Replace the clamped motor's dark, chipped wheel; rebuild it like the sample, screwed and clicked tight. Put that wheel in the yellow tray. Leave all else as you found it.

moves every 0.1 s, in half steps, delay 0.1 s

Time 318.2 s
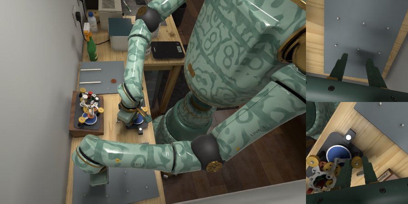C557 R494669334500600500448500414024e505592402 L475662283500600500515500401040e547606285

R498498502500532500500
R498498502500522500500
hold
hold
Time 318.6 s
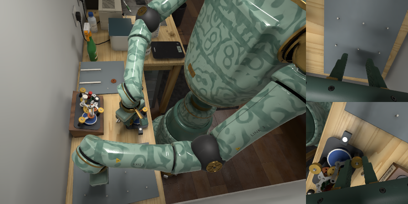C557 R494669334500600500434500425023e505592402 L475662283500600500515500401040e547606285

R498498502500498500510
R498498502500492500508
R500498500500464500500
R502500500500432500500
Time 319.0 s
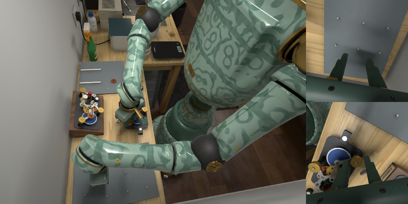C557 R493668335500600500437500422031e505591403 L475662283500600500515500401040e547606285

R504500501500414502500
R502500500500412502500
R502500500502412500500
R500500500502418500500
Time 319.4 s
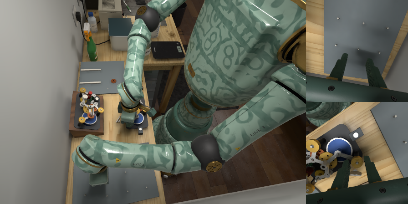C557 R493668335500600499493499400031e504591403 L475662283500600500515500401040e547606285

R500500500500446500500
R500498500500480500482
R502498502500508500500
R502500500500526500500e496494499
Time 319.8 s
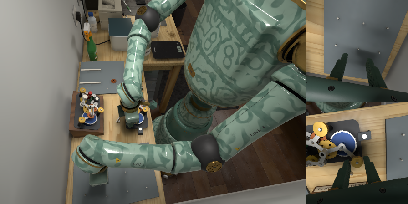C557 R493668334500600500524500403030e504591402 L475662283500600500515500401040e547606285

R502500502500534500500
R502500502500532500500
R502500502500520500500
hold
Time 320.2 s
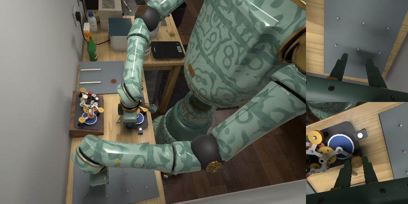C557 R493668334500600500503500400024e504590402 L475662283500600500515500401040e547606285

R502500502500502500500
hold
R502500502500504500500
R502500502500514500500
R502500502500526500500
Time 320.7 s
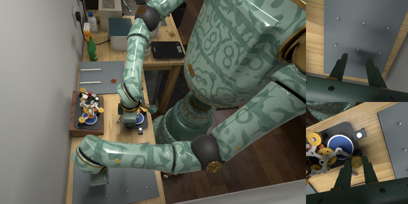C557 R493668334500600500500500400024e504591402 L475662283500600500515500401040e547606285

R502500502500532500500
R502500500500532500500
R500500500500520500500
hold
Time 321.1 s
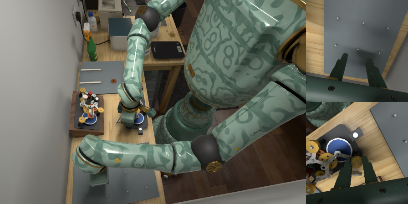C557 R493668334500600500480500402024e504591402 L475662283500600500515500401040e547606285

R500500500500502500500
hold
hold
R500500500500514500500
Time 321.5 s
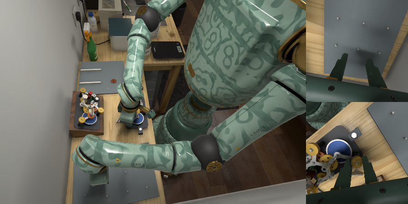C557 R493668335500600500477500403024e504591402 L475662283500600500515500401040e547606285

R500500500500528500500
R500500500500534500500
R500500500498530500500
R500500500498520500500
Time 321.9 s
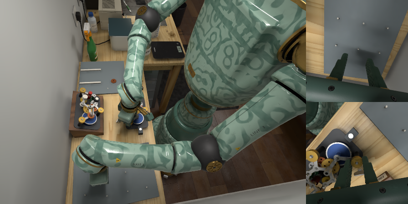C557 R493668335500600500462500408024e504591402 L475662283500600500515500401040e547606285

hold
hold
R500500500500514500500
R500500500500526500500
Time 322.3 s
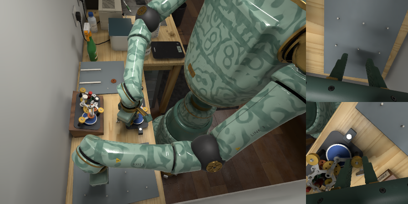C557 R493668335500600500453500412024e504591403 L475662283500600500515500401040e547606285

R500500500500532500500
R500500500500532500500
R500500500500520500500
hold
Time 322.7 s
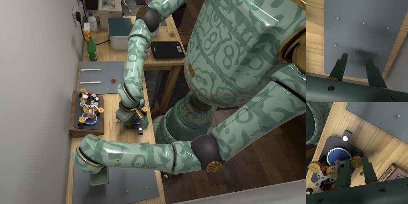C557 R494668335500600500435500424024e505592403 L475662283500600500515500401040e547606285

hold
R500500500500500500510
R500500500500492500507
R500498500500462500500
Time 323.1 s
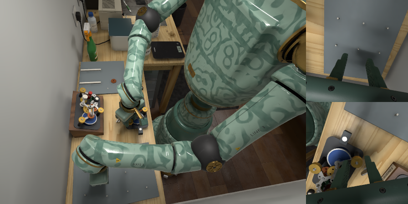C557 R493669335500600500434500425034e505592403 L475662283500600500515500401040e547606285

R502498500500432500500
R502500500500416500500
R502500500500412500500e496492499
R502500500500412502500
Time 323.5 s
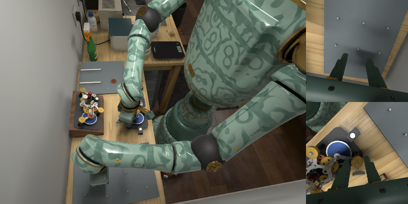C557 R493669335500600500469500405031e505592403 L475662283500600500515500401040e547606285

R502498500500418502500
R502500500500446500500
R500498500500480500482
R500498500500508500500
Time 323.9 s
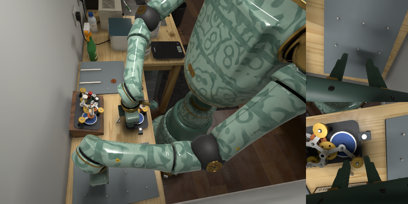C557 R494669335500600500524500403028e504591403 L475662283500600500515500401040e547606285

R500498500500526500500
R500498500500534500500
R500498500500532500500
R500498500500520500500
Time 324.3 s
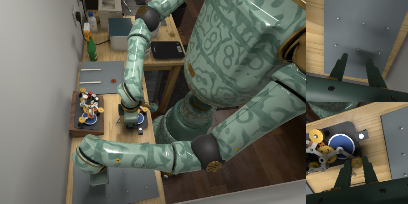C557 R494669334500600500507500400024e504591403 L475662283500600500515500401040e547606285

hold
hold
R500498502500514500500
R500498502500528500500
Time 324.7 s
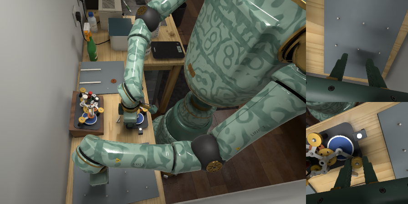C557 R494669334500600500500500400024e504591403 L475662283500600500515500401040e547606285

R500498502500534500500
R500498500500532500500
R500498500500520500500
hold
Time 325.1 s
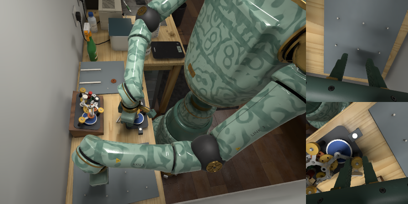C557 R494669334500600500480500402024e505592403 L475662283500600500515500401040e547606285

hold
R500498502500514500500
R500498502500528500500
R500498502500534498500e496494499
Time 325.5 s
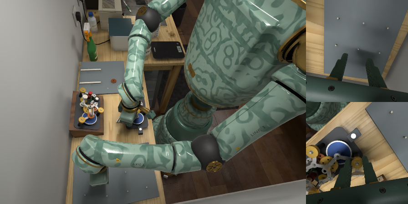C557 R494669334500600500473500404024e505592403 L475662283500600500515500401040e547606285

R500498502500530498500
R500498502500520500500
hold
hold
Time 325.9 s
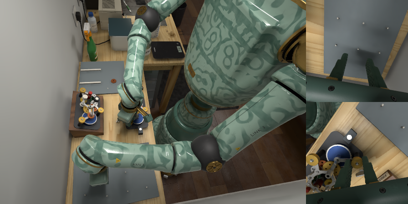C557 R494669334500600500454500411024e504591403 L475662283500600500515500401040e547606285

hold
R500498502500514500500
R500498502500526500500
R500498502500532500500
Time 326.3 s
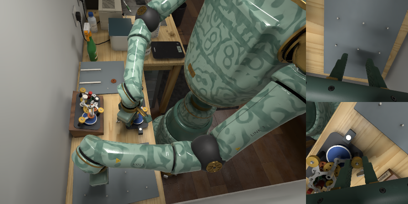C557 R494669334500600500448500414024e504591403 L475662283500600500515500401040e547606285

R500498502500532500500
R500498502500522500500
hold
hold
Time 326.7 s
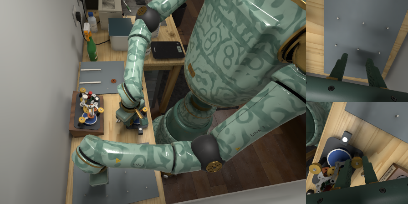C557 R494669334500600500434500425024e505592403 L475662283500600500515500401040e547606285

R500498502500520500500
R500498502500534500500
R500498500500528500500
hold
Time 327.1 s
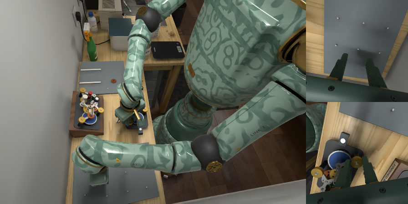C557 R494669335500600500424500435024e505592403 L475662283500600500515500401040e547606285

hold
hold
hold
R502498500500498500510
R502498500500490500508
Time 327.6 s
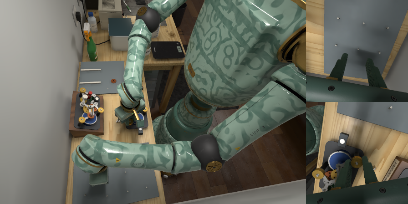C557 R494669335500600500422500437029e505592403 L475662283500600500515500401040e547606285

R500500500500452502500
R500500500500412502500
R500500500500390500500
R502498500502386500500
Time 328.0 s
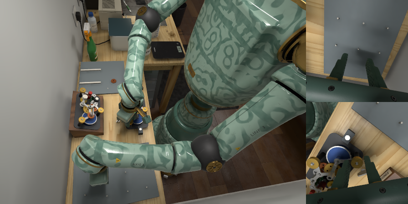C557 R494669334500600500447500415031e505592403 L475662283500600500515500401040e547606285

R502498500500384502500
R502500500500384502500e494492499
R500500502502386500500
R500498500502394500500
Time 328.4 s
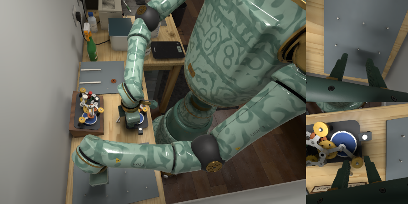C557 R494669335500600500536500407031e504591403 L475662283500600500515500401040e547606285

R500498500500430500500
R500500500500470500500
hold
hold
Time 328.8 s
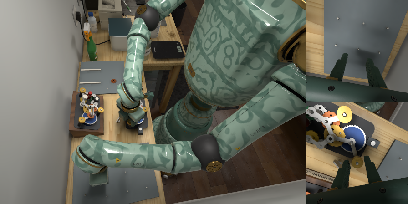C557 R494669334500600500571500430031e504590402 L475662283500600500515500401040e547606285

hold
R502498500500500500482
hold
hold
hold
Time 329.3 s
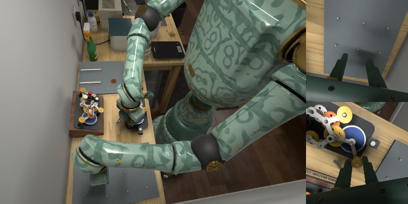C557 R494669334500600500571500430024e504590402 L475662283500600500515500401040e547606285

R500500500500510500500
R500500500500526500500
R500500502500540500500
R502498502500544500500
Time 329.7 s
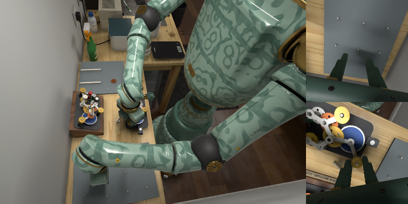C557 R494669334500600500565500424024e504590402 L475662283500600500515500401040e547606285

R502498500498544500500
R500498500498544500500
R500498500500540500500
R502498500500492500500
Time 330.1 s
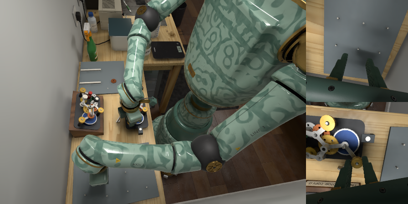C557 R494669334500600500540500408023e504591402 L475662283500600500515500401040e547606285

hold
hold
hold
hold
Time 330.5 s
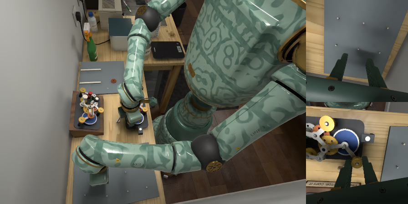C557 R494669334500600500542500409023e504591403 L475662283500600500515500401040e547606285

R500500500500508500500
R500500500500518500500
R502500500500518500500
hold
hold
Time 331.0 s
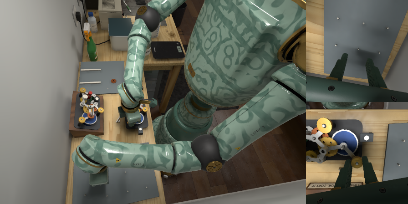C557 R494669334500600500536500407023e504591402 L475662283500600500515500401040e547606285

R502500500500502500510
R502500500500502500508
R500496500
R500476502
